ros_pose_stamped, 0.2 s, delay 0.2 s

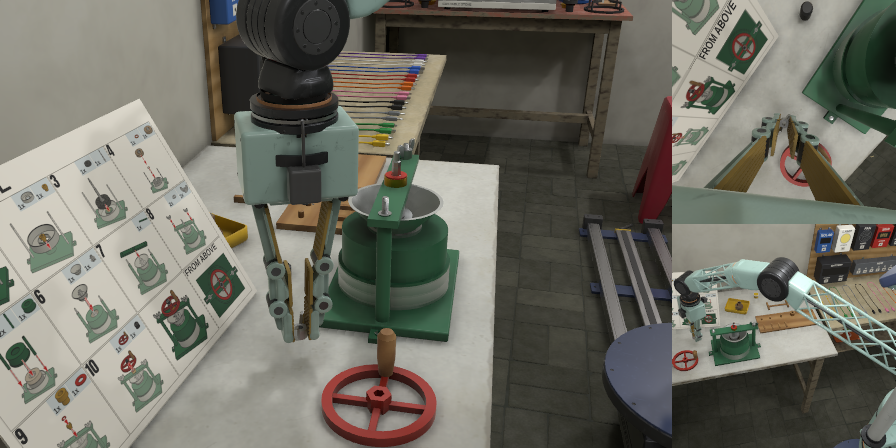R 754 769 57, 1 1 -100, -91 -41 -1, 16. Camera 560 1462 517, 19 -88 -43, -98 -21 -1
pose: {position: {x: 0.7543, y: 0.7691, z: 0.0571}, orientation: {x: -0.841, y: 0.541, z: -0.001, w: 0.005}}
gripper: {position: 0.0155}

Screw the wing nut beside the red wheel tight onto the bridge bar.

pose: {position: {x: 0.7464, y: 0.7622, z: 0.1278}, orientation: {x: -0.848, y: 0.530, z: 0.003, w: 0.001}}
gripper: {position: 0.0000}
